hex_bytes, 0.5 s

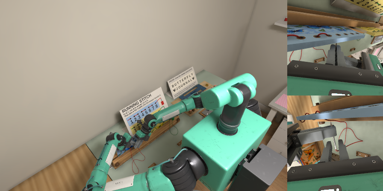R -100 1139 763, -48 79 -39, 59 61 53, 18. L -129 1139 787, 48 79 39, 61 -62 50, 3. Base. Camera 1279, -3 66 75, 100 5 0

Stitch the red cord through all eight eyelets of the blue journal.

7F7806802800800800FFF800800800800800800FFF800800800
